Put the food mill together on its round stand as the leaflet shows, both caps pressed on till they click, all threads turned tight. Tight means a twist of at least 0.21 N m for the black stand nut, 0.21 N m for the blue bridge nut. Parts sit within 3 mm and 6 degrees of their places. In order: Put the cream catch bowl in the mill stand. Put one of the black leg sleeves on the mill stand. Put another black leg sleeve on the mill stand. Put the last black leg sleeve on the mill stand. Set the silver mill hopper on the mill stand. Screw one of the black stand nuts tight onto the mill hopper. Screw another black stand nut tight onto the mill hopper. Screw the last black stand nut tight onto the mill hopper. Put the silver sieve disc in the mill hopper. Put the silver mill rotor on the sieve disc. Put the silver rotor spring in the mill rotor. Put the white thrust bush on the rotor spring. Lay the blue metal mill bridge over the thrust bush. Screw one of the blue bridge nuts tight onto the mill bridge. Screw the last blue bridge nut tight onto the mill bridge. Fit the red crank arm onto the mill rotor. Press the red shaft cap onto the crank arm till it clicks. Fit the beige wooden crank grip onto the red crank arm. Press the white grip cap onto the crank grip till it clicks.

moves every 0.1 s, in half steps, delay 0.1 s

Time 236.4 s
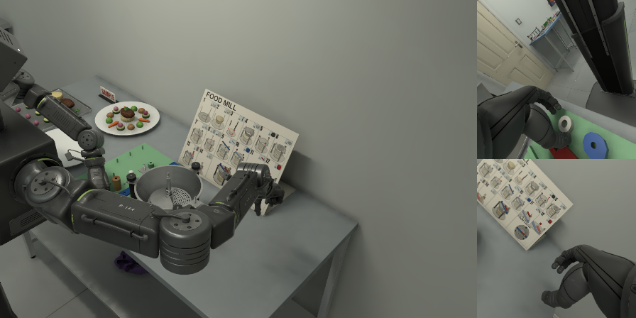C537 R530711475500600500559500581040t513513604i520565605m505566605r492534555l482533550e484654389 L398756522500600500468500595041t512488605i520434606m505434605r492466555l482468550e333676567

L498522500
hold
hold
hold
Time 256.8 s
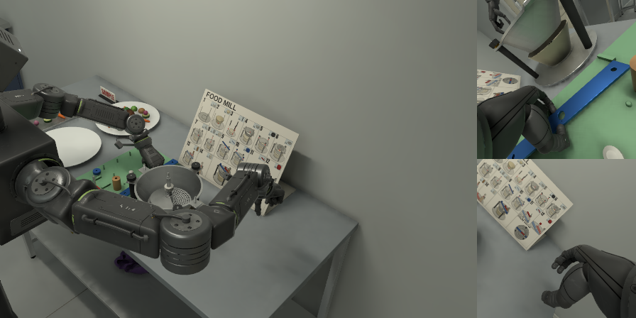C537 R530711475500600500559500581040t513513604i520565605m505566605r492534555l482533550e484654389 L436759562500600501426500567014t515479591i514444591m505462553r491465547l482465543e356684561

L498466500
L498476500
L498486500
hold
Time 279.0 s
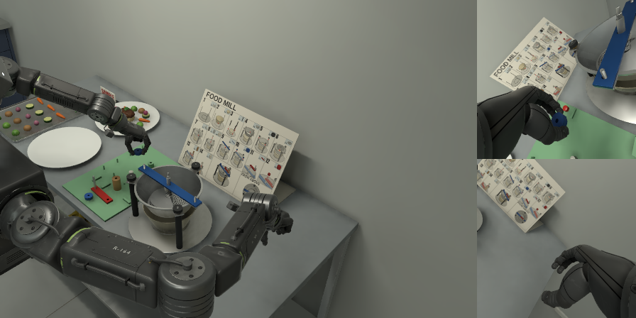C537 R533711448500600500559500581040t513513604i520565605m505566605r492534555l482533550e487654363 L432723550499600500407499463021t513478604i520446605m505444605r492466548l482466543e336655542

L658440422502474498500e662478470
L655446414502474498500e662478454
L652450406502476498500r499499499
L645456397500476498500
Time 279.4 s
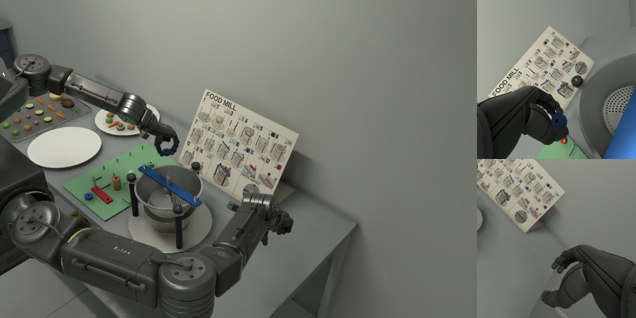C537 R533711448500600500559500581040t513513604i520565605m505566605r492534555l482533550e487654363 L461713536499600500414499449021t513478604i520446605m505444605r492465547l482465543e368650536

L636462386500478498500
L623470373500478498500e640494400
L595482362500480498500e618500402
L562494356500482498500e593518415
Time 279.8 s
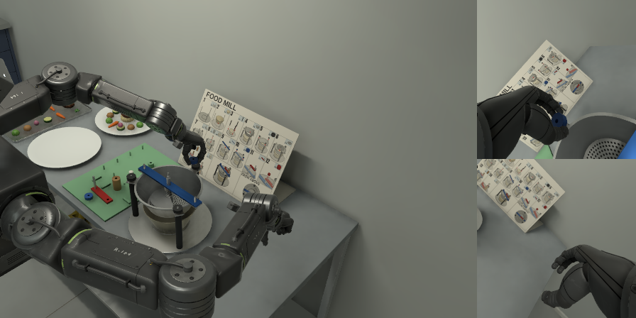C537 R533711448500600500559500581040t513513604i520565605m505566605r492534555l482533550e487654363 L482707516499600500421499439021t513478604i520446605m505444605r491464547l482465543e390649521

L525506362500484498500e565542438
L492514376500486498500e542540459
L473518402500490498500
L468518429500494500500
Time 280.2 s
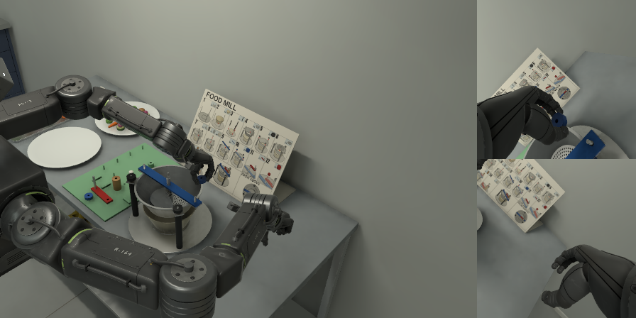C537 R533711448500600500559500581040t513513604i520565605m505566605r492534555l482533550e487654363 L484709496500600500426500432021t513478604i520446605m505444605r491464547l482465543e398654514

L473518455500496500500
L483518476
L491516489
hold
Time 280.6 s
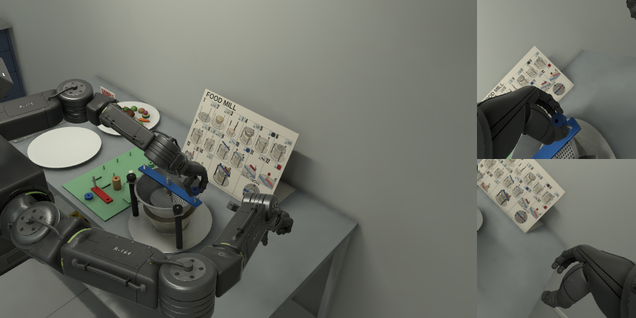C537 R533711448500600500559500581040t513513604i520565605m505566605r492534555l482533550e487654363 L481712490500600500428500431021t513478604i520446605m505444605r491464547l482465543e399656513

L496506498
L496502500
hold
hold
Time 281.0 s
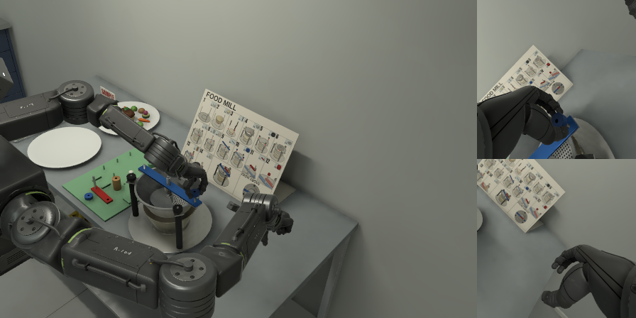C537 R533711448500600500559500581040t513513604i520565605m505566605r492534555l482533550e487654363 L481713490500600500427500431021t513478604i520446605m505444605r491464547l482465543e399656513

hold
hold
L494498501
hold
L494498501
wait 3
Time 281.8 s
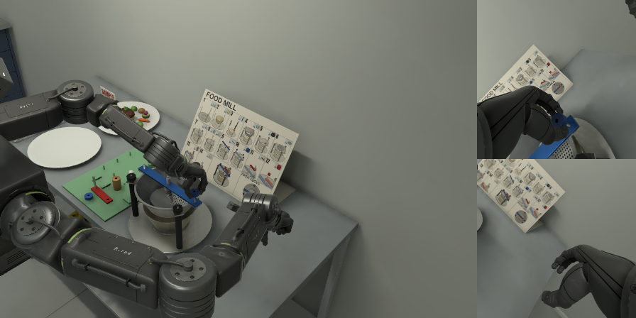C537 R533711448500600500559500581040t513513604i520565605m505566605r492534555l482533550e487654363 L481713490500600500427500431021t513478604i520446605m505444605r491464547l482465543e399656513

L498500500503500506500
L500502500505500509500
L500506500
L500508500503500506500
L498512500
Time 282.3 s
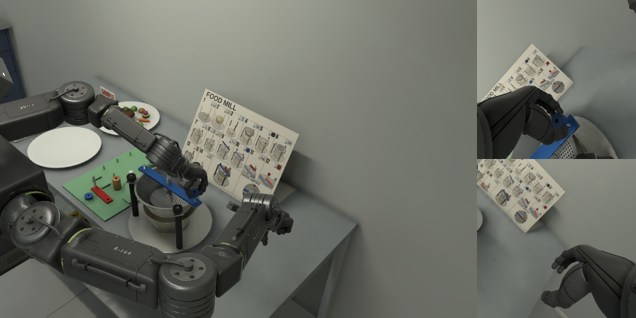C537 R533711448500600500559500581040t513513604i520565605m505566605r492534555l482533550e487654363 L481714490496600502428498431021t513478604i520446605m505444605r491464547l482465543e400657511

L496512500
L496514500
L496514500t499488497m500507497
L496514500
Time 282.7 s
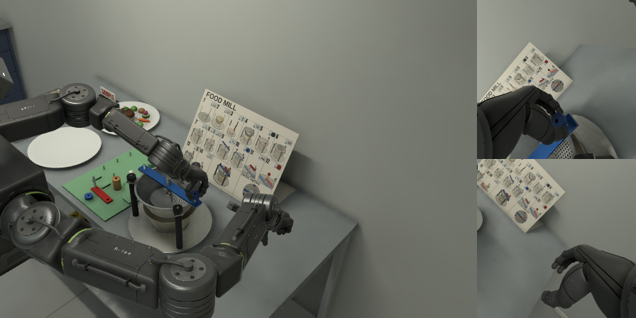C537 R533711448500600500559500581040t513513604i520565605m505566605r492534555l482533550e487654363 L481716490495600502428498431021t513478604i520446605m505444605r491464547l482465543e400658511

L496512500
L496508500
hold
hold
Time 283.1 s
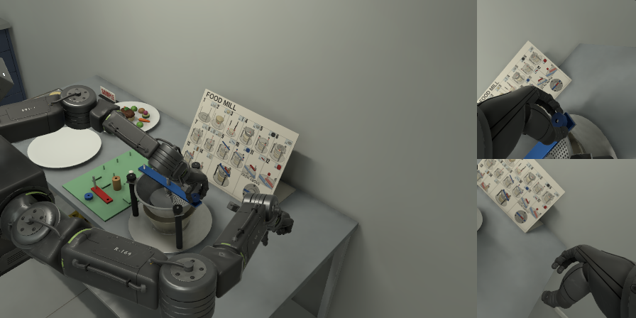C537 R533711448500600500559500581040t513513604i520565605m505566605r492534555l482533550e487654363 L481718490495600502427498431021t512478604i520446605m505444605r491464547l482465543e400659511

L483500492497500494500t500491498i500503499m500505498
L478500482497500490500t500497500i500501500m500502500
L495500474497500490500t500501500i499500500m500501500
L521500469497500494500t500504500i499501499m500502499
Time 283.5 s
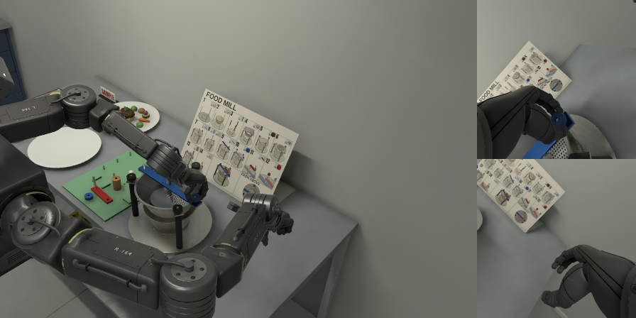C537 R533711449499600500559500581040t513513604i520565605m505566605r492534555l482533550e487654363 L481718490499600501427500431022t513475604i521442605m505440606r491464547l482465543e399659512

L530500484t500505500i499501499m500502499
L523498511t500504500
L497498541
L466500558i500498501r500500501l500501501e463514546
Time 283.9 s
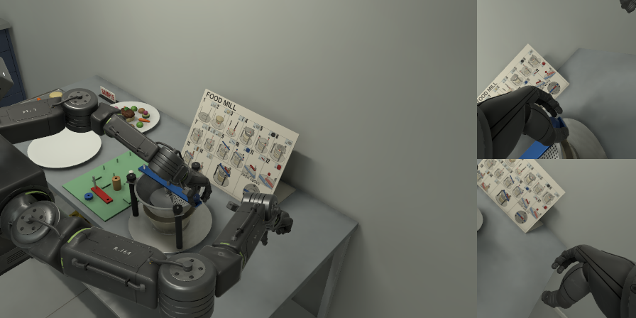C537 R533711448500600500559500581040t513513604i520565605m505566605r492534555l482533550e487654363 L485718488500600500427500431026t512480604i519443604m505441605r491464547l482465543e401661510

L447500546r500502505l500502504e456518553
L442498523e463520542
L464498486t495495500
L497498454t499498500r500500503l501500503
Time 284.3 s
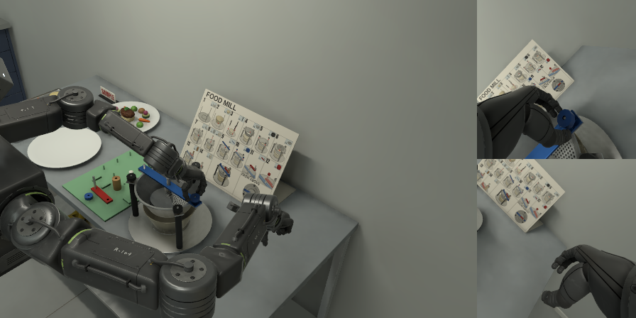C537 R533711449500600500559500581040t513513604i520565605m505566605r492534555l482533550e487654363 L478718494500600500427500431029t513482604i519441605m505441605r491466551l481467546e395663517

L530498442i500499500l501500503
L550500448m500499500l501500501
L548500476i501506499r500500502l500500501
L529500511m501504499
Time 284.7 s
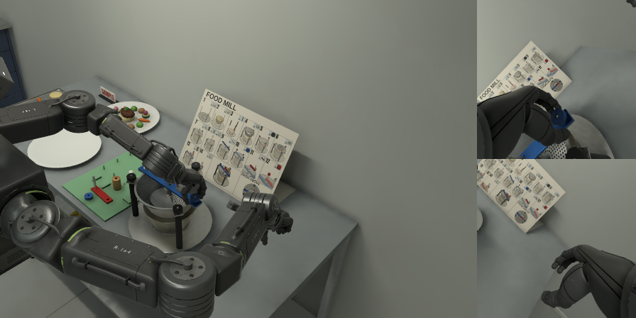C537 R533711449500600500559500581040t513513604i520565605m505566605r492534555l482533550e487654363 L482718488500600500428500431031t512481605i519439606m505437606r491466553l482467548e401665510

L495498543l500500501
L463498561e465494546
L445498544r500500501e459488551
L444498522i500499500e466490540
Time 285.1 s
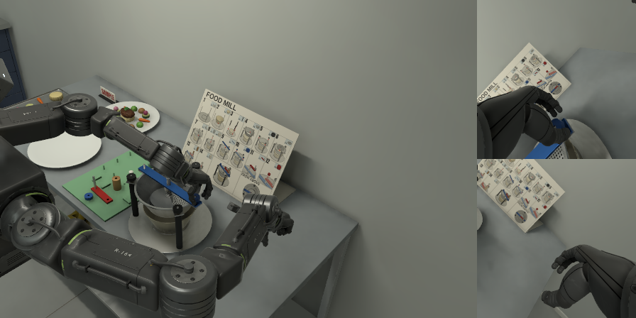C537 R533711448500600500559500581040t513513604i520565605m505566605r492534555l482533550e487654363 L482718492500600500427500431032t517485605i520441605m505440605r491466555l482467549e397664515

L466500484t495494499
L497500452t499498499
L530498442t500499500
L551498450i500502500
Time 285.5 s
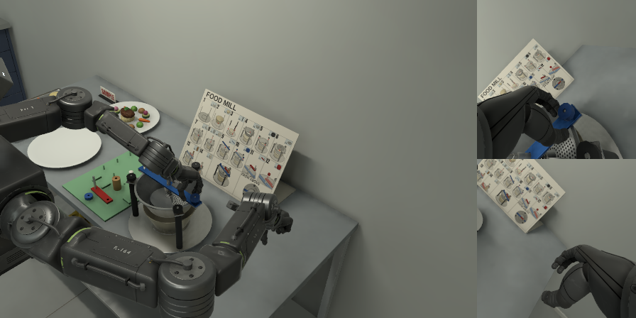C537 R533711449500600500559500581040t513513604i520565605m505566605r492534555l482533550e487654363 L477718492500600500428500431029t512481604i520438605m506441605r491466555l482467549e396664516

L546498479i500507499
L529498511i500503500
L495498543l501500501
L464498558e465496544
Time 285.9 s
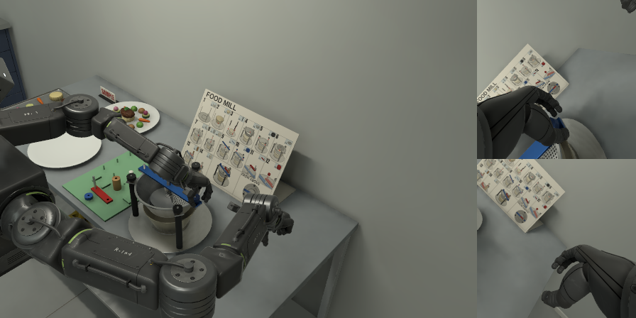C537 R533711448500600500559500581040t513513604i520565605m505566605r492534555l482533550e487654363 L485718488500600500427500431028t512481605i520441605m506440605r491466555l482467549e401665510

L445500544e457494551
L442500523e466494540
L466500486t495495499e493498509
L497498454i500499500e520502478
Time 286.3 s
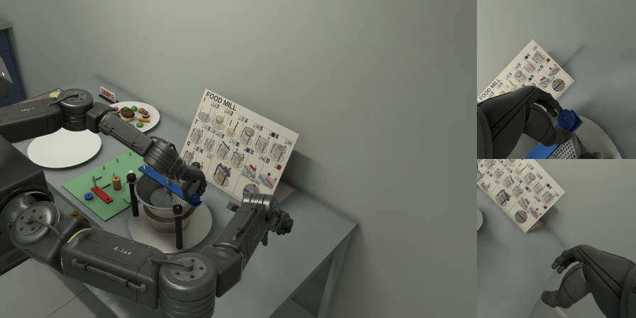C537 R533711448500600500559500581040t513513604i520565605m505566605r492534555l482533550e487653363 L478718494500600500428500431029t514482605i520441605m506441605r491466556l482467550e395664517

L530498442t500499500e539502453
L550498448t501500500
L548498478i501506499
L529498511
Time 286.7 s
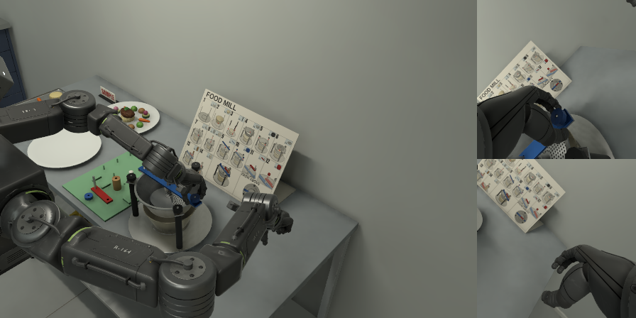C537 R533711449500600500559500581040t513513604i520565605m505566605r492534555l482533550e487654363 L482719488500600500428500431030t512480604i520439605m505437606r491466556l482467550e401664510

L493498543i500501500
L462500559
L445500544
L444500520t495498500e468494538
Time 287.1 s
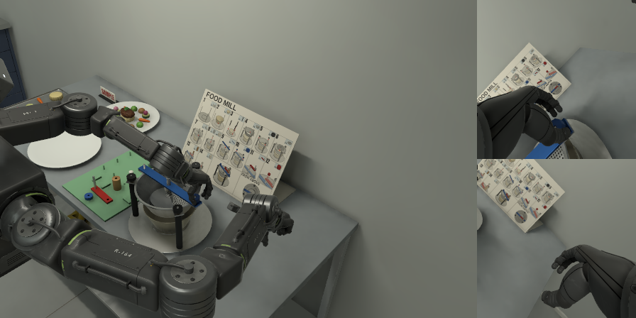C537 R533711448500600500559500581040t513513604i520565605m505566605r492534555l482533550e487654363 L482718492500600500427500431032t518485605i520440605m506440605r491466556l482467550e397665515

L468500483t494495499
L497498454t498498500
L530498442
L548498448t501500500
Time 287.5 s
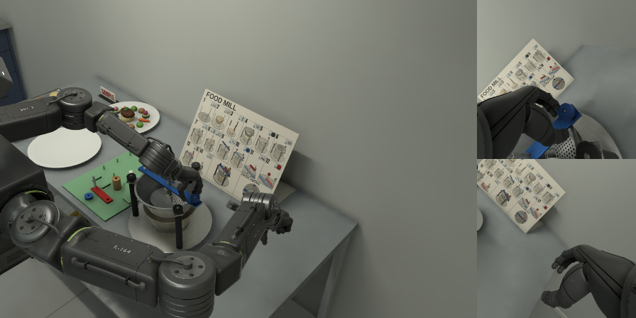C537 R533711449500600500559500581040t513513604i520565605m505566605r492534555l482533550e487653363 L478719492500600500428500431030t512481604i520436606m506441605r491466556l482467550e397664514

L546498479i500506499
L529498511
L495498543e488496517
L464498558e467482544
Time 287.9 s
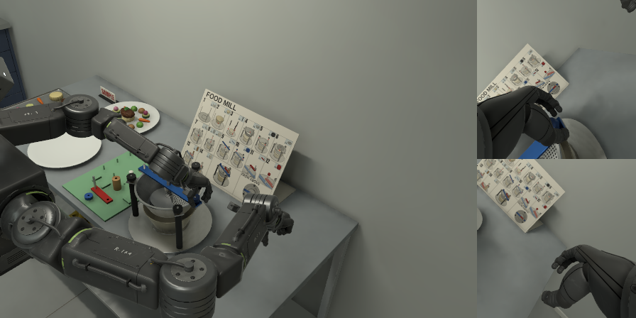C537 R533711448500600500559500581040t513513604i520565605m505566605r492534555l482533550e487653363 L485719487500600500427500431028t512481604i520441605m505440605r491466556l482467550e401665509

L447498544e463468548
Re502500504 L444498522e474462537
L466500484t495495499e497466506
L497498454t499498500e525472471
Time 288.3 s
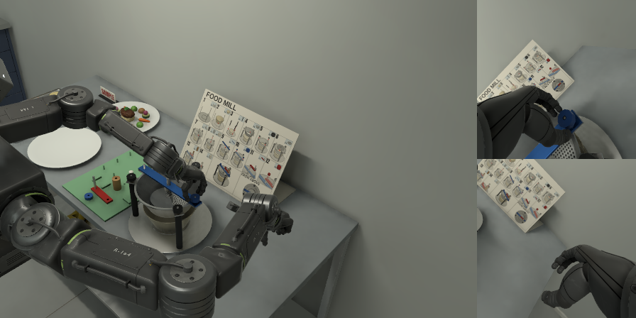C537 R533711449500600500559500581040t513513604i520565605m505566605r492534555l482533550e487654363 L478719494501600500427500431029t513482604i520441605m506441605r491466556l482467550e396659517

L528500443
L549498450
L546500479
L529498511
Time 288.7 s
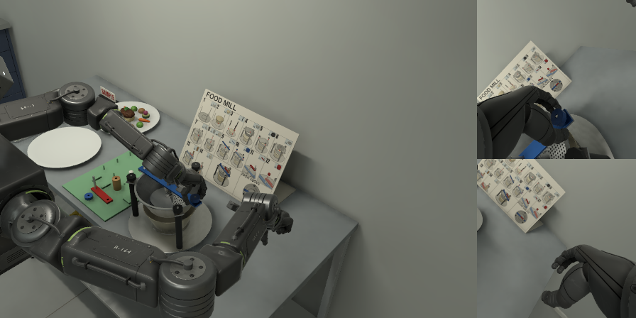C537 R533711448500600500559500581040t513513604i520565605m505566605r492534555l482533550e487654363 L482719488500600500428500431030t512481605i520440605m505437606r491466556l482467550e402658509

L495498543
L464498558
Re503500506 L445500544e461488549
L440500525e468476538
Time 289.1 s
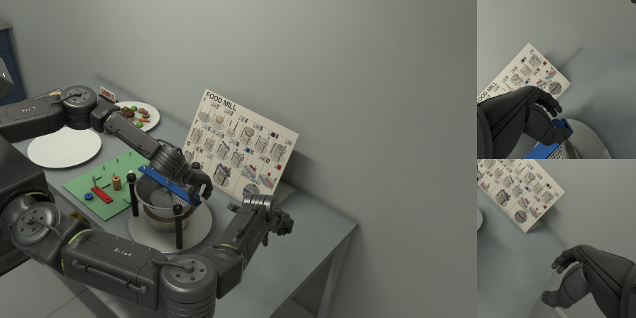C537 R533711448500600500559500581040t513513604i520565605m505566605r492534555l482533550e487653363 L482719492500600500427500431032t517485605i520441605m506440605r491466556l482467550e398658514

L457500509t495495499
L476498499t499498499
hold
Lt501500500
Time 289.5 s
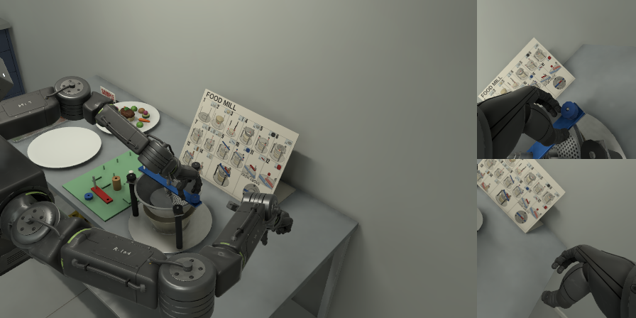C537 R533711448500600500559500581040t513513604i520565605m505566605r492534555l482533550e487654363 L476719495500600500427500431028t512481604i520441605m506441605r491466556l482467550e395655517

hold
hold
L505500477e515522486
Re503494506 L517500454e525542471
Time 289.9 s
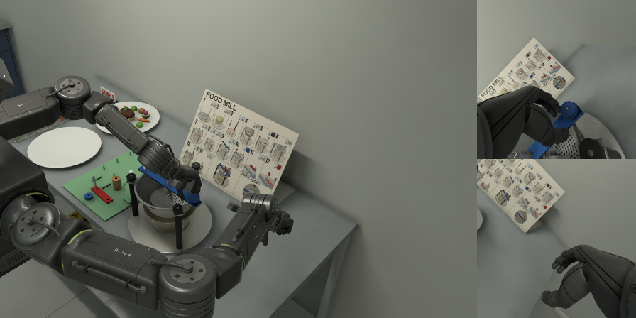C537 R533711448500600500559500581040t513513604i520565605m505566605r492534555l482533550e487654363 L476719494500600500428500431028t513481604i520441605m506441605r491466556l482467550e396656517

L538500443e535552456
L553500450i501502500
L548500478i501507500
L529498511
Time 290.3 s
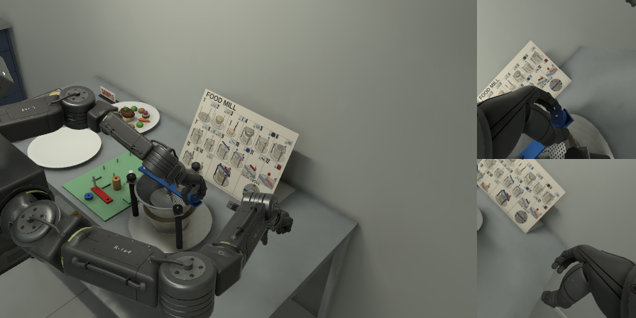C537 R533711449500600500559500581040t513513604i520565605m505566605r492534555l482533550e487654363 L482719488500600500428500431030t513481604i520439605m505437606r491466556l482467550e401662510

L493496543i500501500
L462498559i500499500
L445498546e461484549
L444500522t496498500e472472535
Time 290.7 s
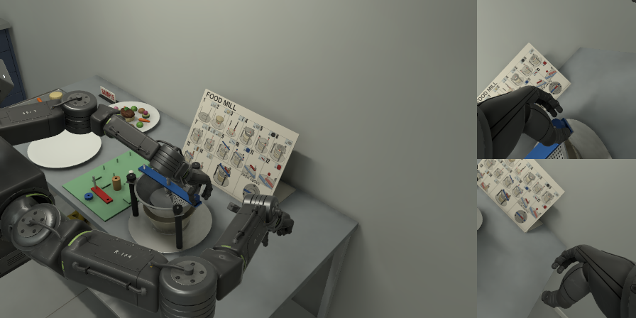C537 R533711448500600500559500581040t513513604i520565605m505566605r492534555l482533550e487654363 L482719492500600500427500431032t517485605i520441605m506440605r491466556l482467550e397662515

L468500483t495495499e495482507
L497500452t498498500e516508480
L530498442e535522456
L549498450
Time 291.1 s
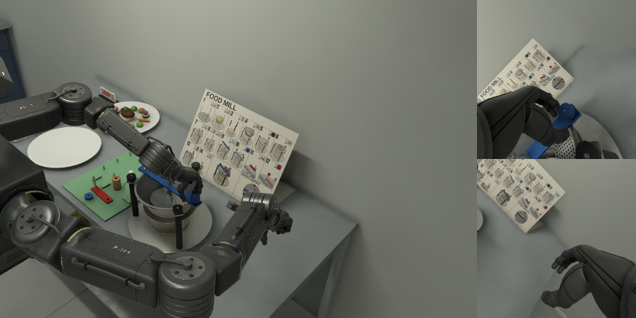C537 R533711449500600500559500581040t513513604i520565605m505566605r492534555l482533550e487654363 L478719491500600500428500431030t512481604i520435606m506441605r491466556l482467550e398661514

L546498479t501500500i500507499
L529498511
L495498543i500501500
L464498558
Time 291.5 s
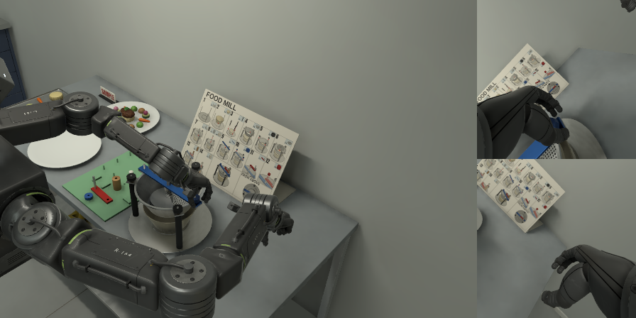C537 R533711448500600500559500581040t513513604i520565605m505566605r492534555l482533550e487654363 L485719488500600500427500431027t513481605i520441605m506440605r491466556l482467550e401663510

L445498544i500499500e461484549
L444498522t495498500e470468538
L466500486t494495499e495478507
L497500454t498498499e516508480
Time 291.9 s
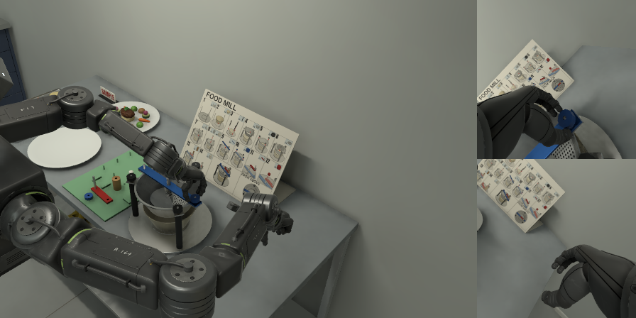C537 R533711449500600500559500581040t513513604i520565605m505566605r492534555l482533550e487654363 L478719494501600500427501431029t513482605i520440605m506441605r491466556l482467550e396660517

L530498442
L548498448t501500500
L546500479i500506499
L529498511i500503500
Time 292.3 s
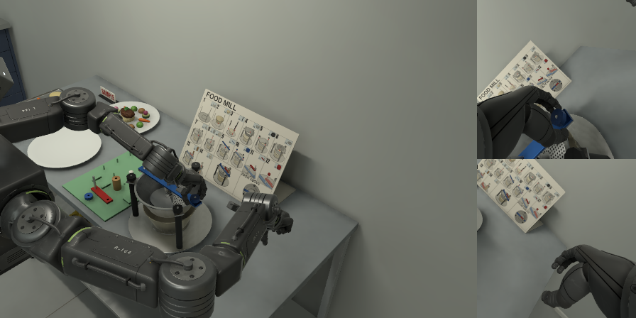C537 R533711449500600500559500581040t513513604i520565605m505566605r492534555l482533550e487654363 L482719488500600500428500431030t512481604i520439605m505437606r491466556l482467550e401663510

L495498543i500501500
L464498558
L445500544e461482549
L444500522t496498500e470468538
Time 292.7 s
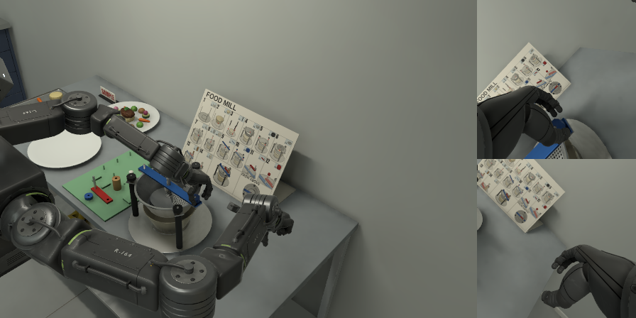C537 R533711448500600500559500581040t513513604i520565605m505566605r492534555l482533550e487654363 L482719492500600500427500431032t517485605i520441605m506440605r491466556l482467550e397663515

Re502504502 L466500486t495495499e495480509
L497500454t498498500e516510480
L530496442t500499500e535524456
Re502494504 L548498448t501500500e544524445
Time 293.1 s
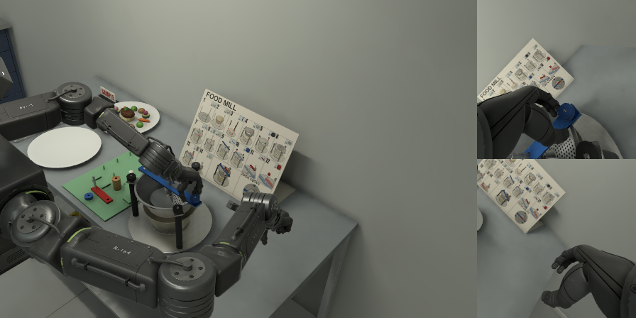C537 R533711449500600500559500581040t513513604i520565605m505566605r492534555l482533550e487654363 L478719491500600500428500431030t512481604i520436606m506441605r491466556l482467550e398661514

L546498479e530514458
L527498511
L495498543
L464498558
